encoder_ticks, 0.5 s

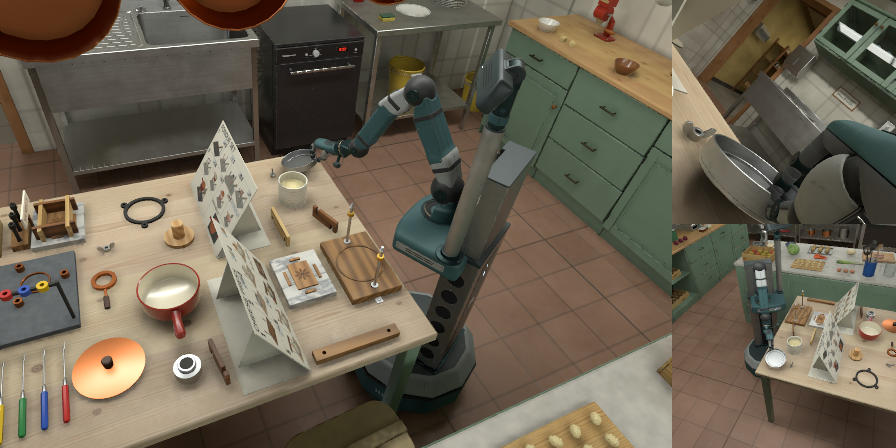R joints 1 25 128 -36 0, 622 5 86, 43 -1 -90, 90 -2 43, 1, tips 12 38 123, 20 49 124, 4 58 125. Torso joints 551. Base. Camera -313 1283 1201, 39 -62 -68, -80 -59 8
2060,2335,3509,1634,2047,1,12,38,123,20,49,124,4,58,125,551,0,0,2048

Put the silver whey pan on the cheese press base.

2062,2330,3544,1523,2085,0,18,54,118,19,35,117,4,53,123,551,0,0,2048
